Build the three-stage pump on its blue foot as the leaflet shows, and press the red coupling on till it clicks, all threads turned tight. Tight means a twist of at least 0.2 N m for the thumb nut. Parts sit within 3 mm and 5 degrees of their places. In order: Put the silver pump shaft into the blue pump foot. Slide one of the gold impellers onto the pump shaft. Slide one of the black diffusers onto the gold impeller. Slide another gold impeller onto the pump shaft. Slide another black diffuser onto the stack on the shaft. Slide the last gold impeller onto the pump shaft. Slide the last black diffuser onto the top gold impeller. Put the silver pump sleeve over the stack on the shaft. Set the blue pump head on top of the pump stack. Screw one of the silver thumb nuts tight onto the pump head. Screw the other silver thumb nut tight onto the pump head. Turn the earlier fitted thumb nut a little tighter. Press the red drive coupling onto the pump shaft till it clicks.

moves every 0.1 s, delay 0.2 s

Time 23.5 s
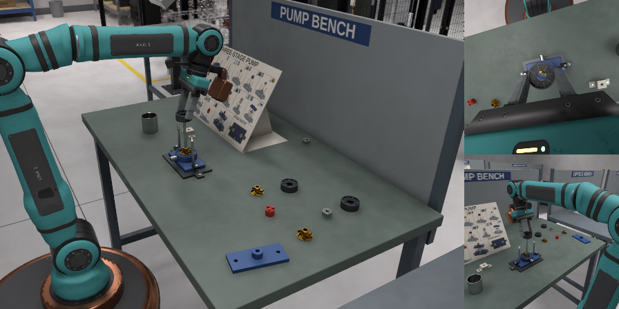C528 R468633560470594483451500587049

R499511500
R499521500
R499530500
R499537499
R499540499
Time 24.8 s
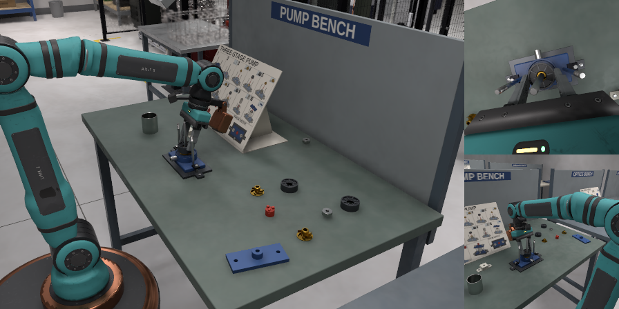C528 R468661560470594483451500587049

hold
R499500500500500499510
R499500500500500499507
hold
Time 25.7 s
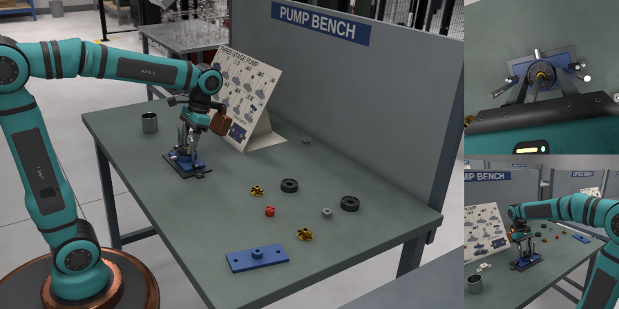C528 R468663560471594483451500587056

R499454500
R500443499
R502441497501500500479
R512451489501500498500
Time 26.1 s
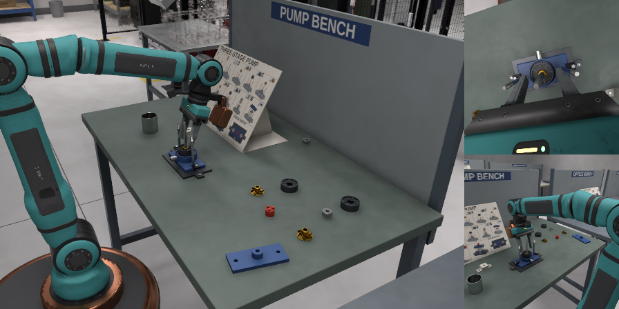C528 R468654560471594483451500587056

R525468478502500496500
R537491470503500495500
R543509465504500494500
R545520463504499493500
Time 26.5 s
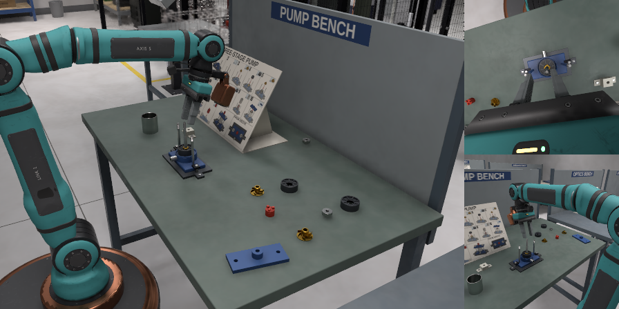C528 R472636557473595484451500587035

R546523463504499492500
R546523463504500492500
R546523463504500492500
R546524462503500492500
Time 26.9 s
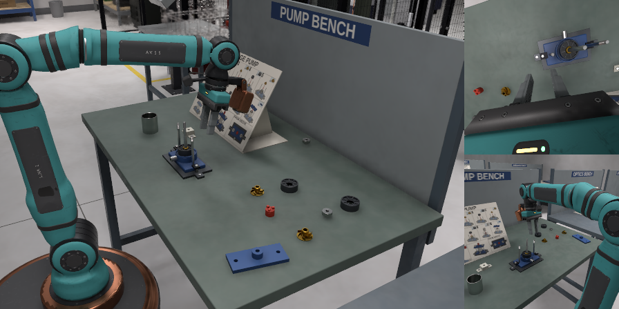C528 R488641545480597490450499587035

R546524463503500491500
R546524463503500491500
R545524464504499491500
R542525466504499492500
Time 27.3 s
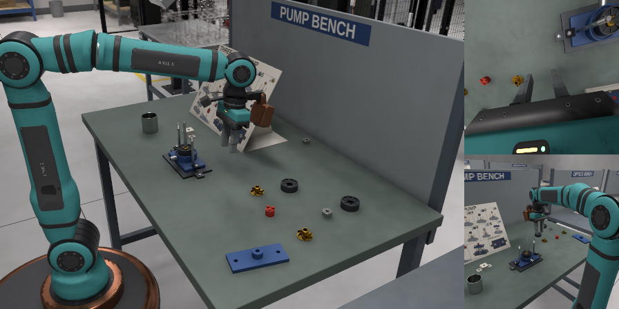C528 R504650532489599495451499587035

R537526470503500493500
R525524480
R513520489
R503513497
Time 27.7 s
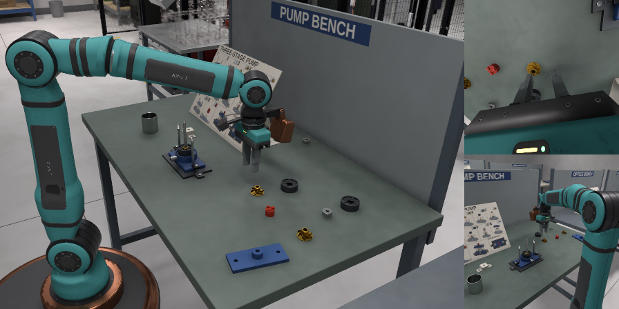C528 R521660519498600500451499587035

hold
R499501500500500499500
hold
hold
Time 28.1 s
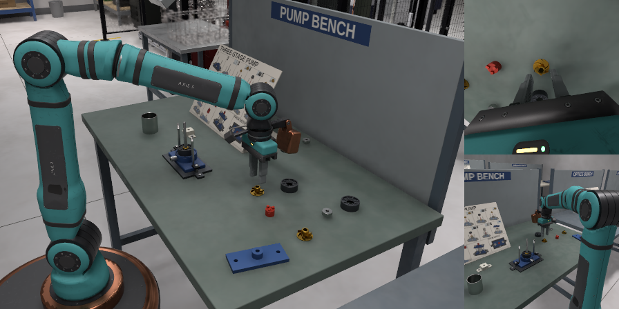C528 R523664517499600500451500587035

R499502500500492500500
R499505500500484500500
R499511500500473500500
R499514500500469500500
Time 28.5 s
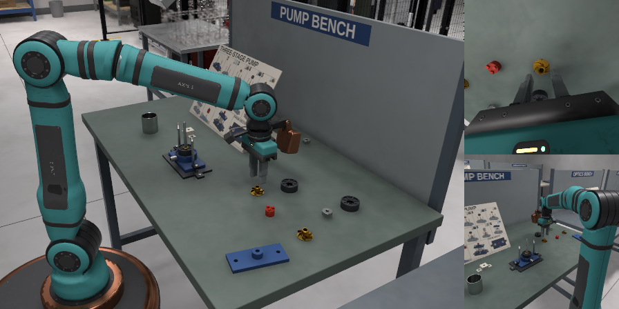C528 R523665517500600500447500585035

R499516500500476500500
R499514500500487500464
R499509500
hold
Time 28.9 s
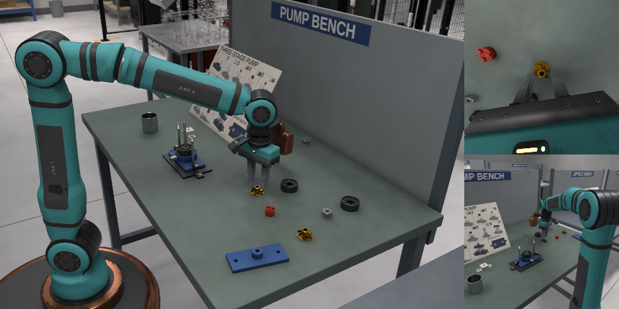C528 R523670517500600500424500565035

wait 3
R499496500
R497488501
R491475506500501499500
R482463513500503499500
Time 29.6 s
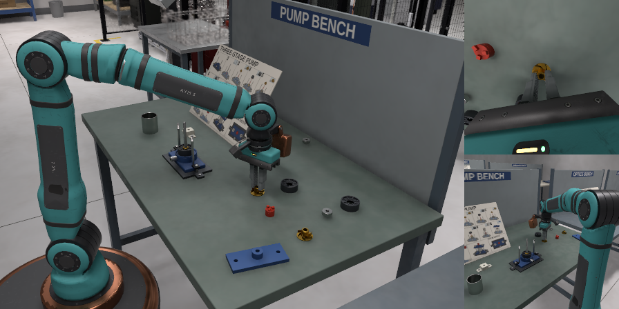C528 R523671517500600500422500562015

R472459521500505500500
R465461527500507500500
R460464531500508500500
R458465532501508500500
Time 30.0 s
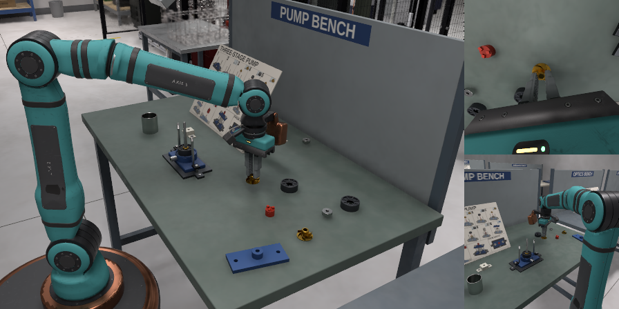C528 R518661521500600500423500564015

R458465532501508500500
R459465532501508501500
R459465532500508501500
R459465532500508501500
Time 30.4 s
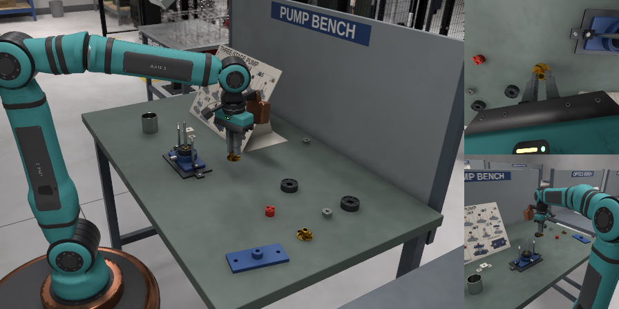C528 R504649532501600500430501571015

R459464532500508500500
R459464532501508500500
R459464531501508500500
R459465531501508501500
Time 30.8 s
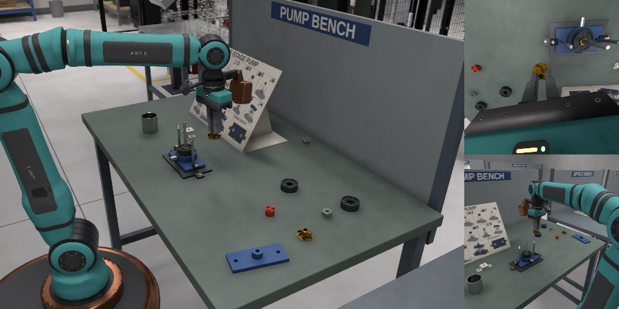C528 R490637543500600499437501578015

R460467530501508501500
R464469528501508501500
R472477521500506500500
R481485515500504500500
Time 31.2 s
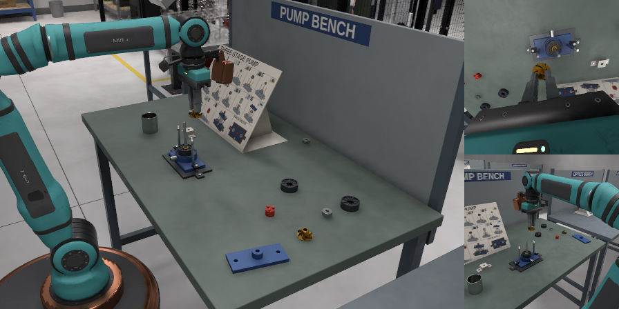C528 R476625554500600500445501584015

R490493508
hold
R498498500
hold
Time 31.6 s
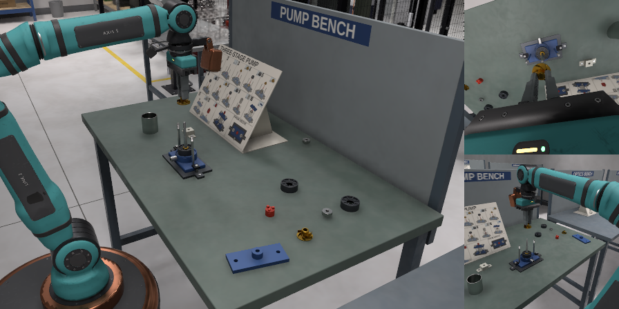C528 R468619560501600499450501587015

hold
R499505499
R499513499
R499526499
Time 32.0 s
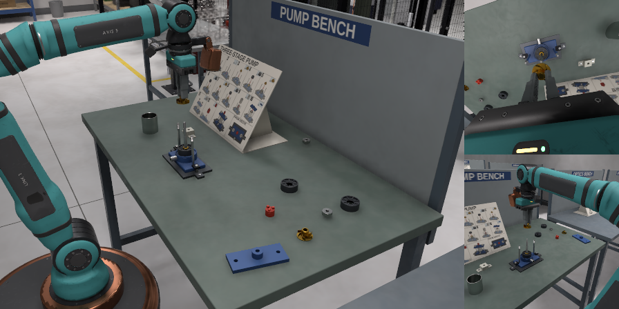C528 R468618560500600500450500587015

R499534499
R499535499
R499529500
R500523500
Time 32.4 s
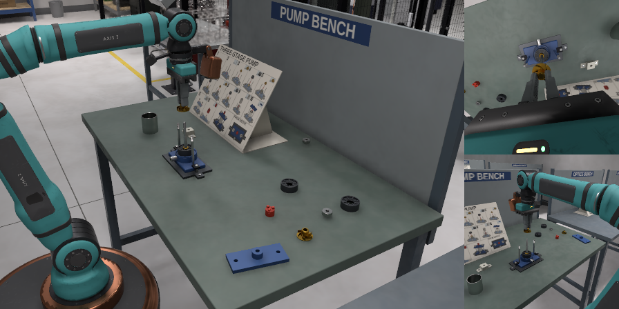C528 R468626560500600500450500587015

R500521500
R499524499
R499527499
R499530499
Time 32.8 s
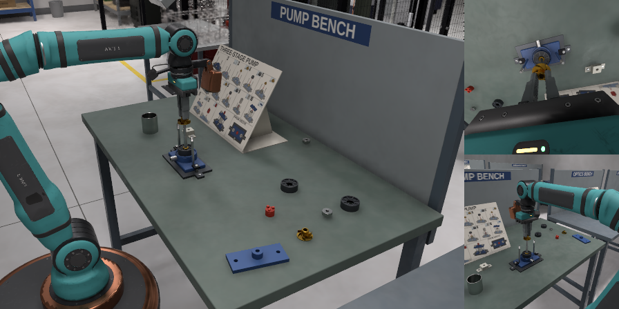C528 R468636560500600500450500587015

R499531500
R499530500
R499528500
R499522499
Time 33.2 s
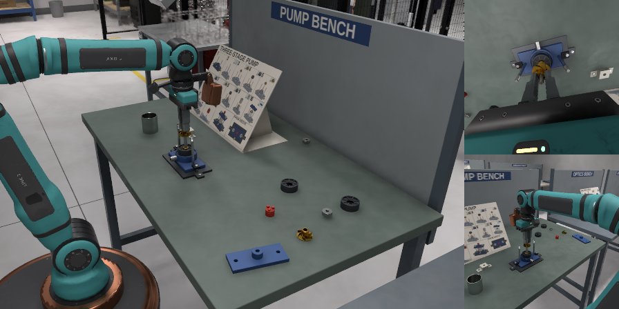C528 R468646560500600500450500587015

R499516499
R499508499
hold
hold
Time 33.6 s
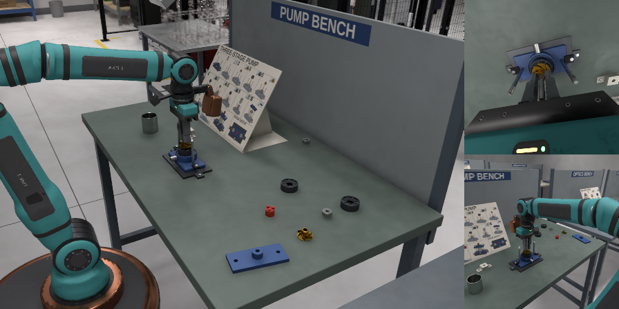C528 R468655560500600500450500587015

R499500500500500500513
hold
hold
hold
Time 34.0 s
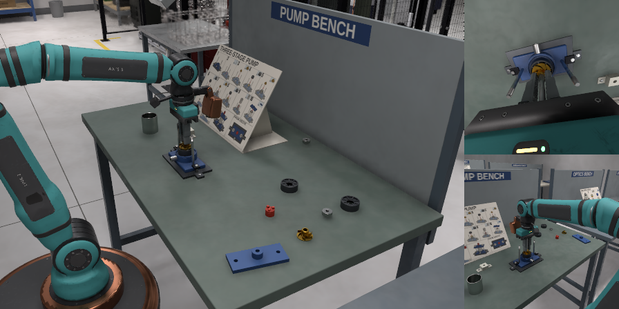C528 R468656560500600500450500587019

R499497499
R499491499
R499482499
R499466500
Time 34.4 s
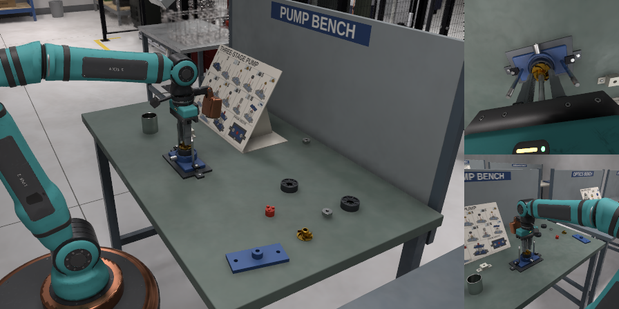C528 R468656560500600500450500587028

R502454499500500500540
R514456493500502500540
R529469485500504500540
R544490479500506501500
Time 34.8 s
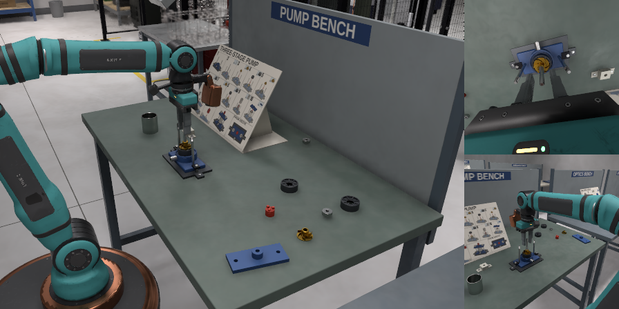C528 R468644560501600500450500587043

R552504474500507500500
R556514472500507500500
R557516471500507500500
R558517471500507500500
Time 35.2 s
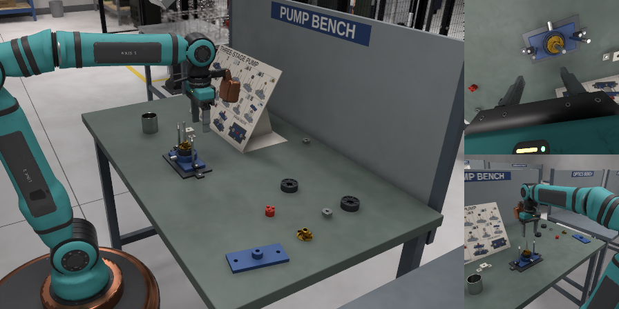C528 R484641553500600500457500590072

R558517471499508499500
R558517471499508499500
R558517471499507499500
R558517471500507499500
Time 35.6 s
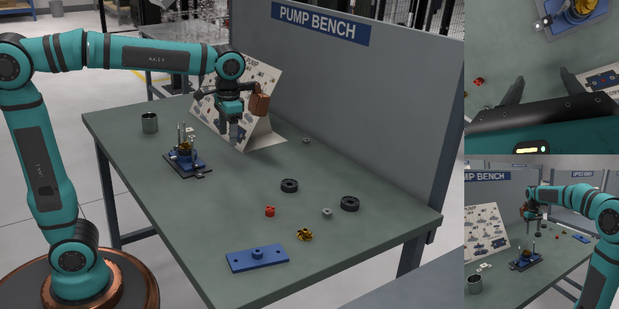C528 R504647543499600501465499594072

R558517472500507499500
R557516472499508499500
R557517472499508500500
R554519473499507500500
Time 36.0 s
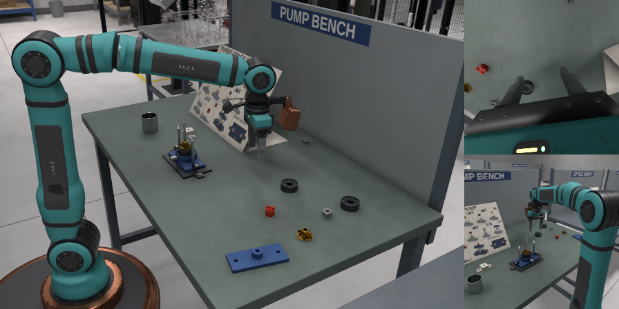C528 R528654532500600501475499597072

R548520476500506499500
R532521484500504499500
R517519492
R505512498
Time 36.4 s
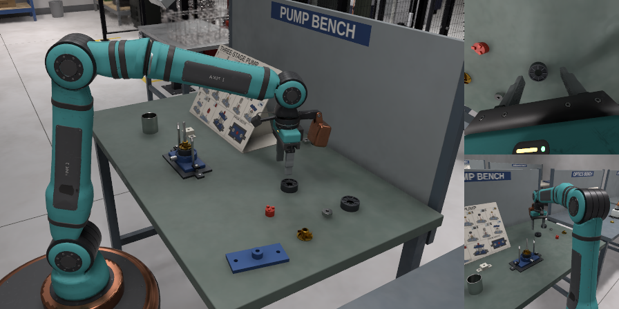C528 R544660524499600501482499598072

hold
R499500500
hold
R499499500
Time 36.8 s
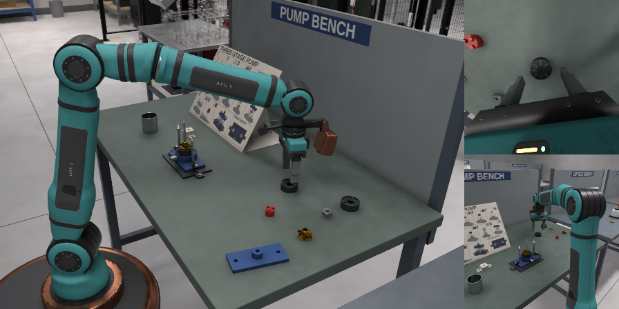C528 R547664523500600501483499599072

R499500500
R499503500
R499508500
R499515499
R499519499
R499518499
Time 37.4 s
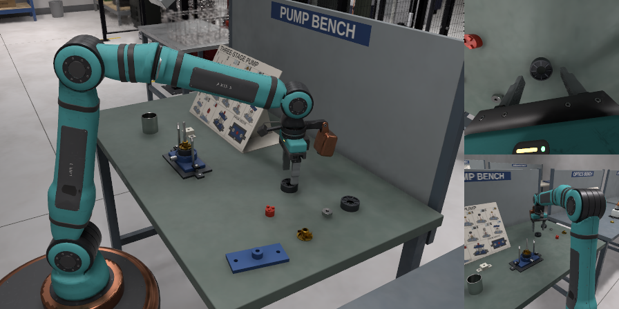C528 R547666523500600500483500599072

R499514500
R498508500
hold
hold
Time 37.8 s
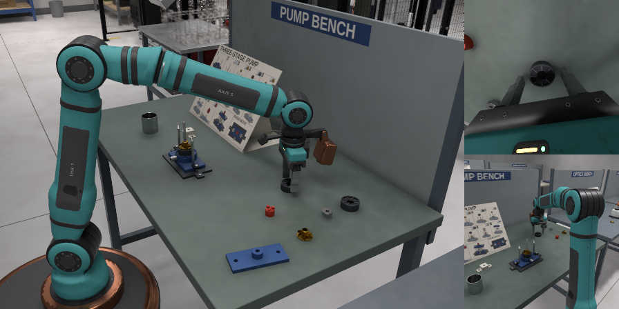C528 R547672523500600500483499599072

R499498500499500500460
R499498500499500500460
R499498501500500500460
R499499501500500500490
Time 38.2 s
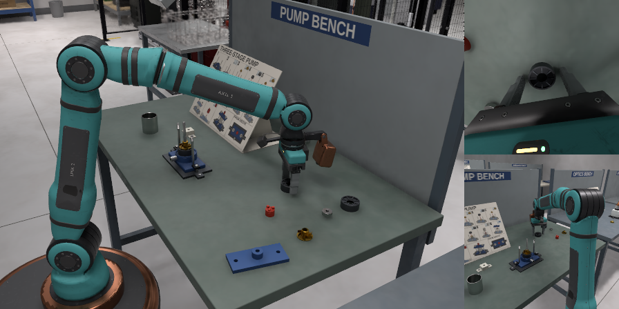C528 R547673523500600500483500599061

R499499500500500500490
R499499500500500500490
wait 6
R499492500
R497484501
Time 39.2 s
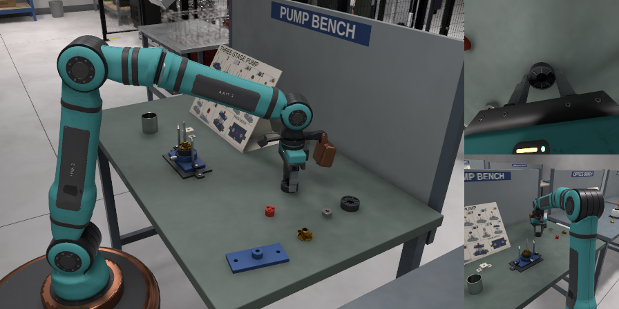C528 R547673523500600500483500599049

R487473506500502499500
R475466511500503499500
R462464518500505499500
R453468522500506500500
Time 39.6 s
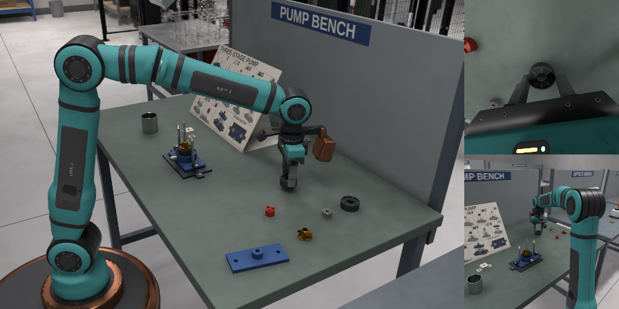C528 R545668524500600500484500599049

R449471525500506501500
R447472525500506501500
R447472525500506501500
R447472525501507500500
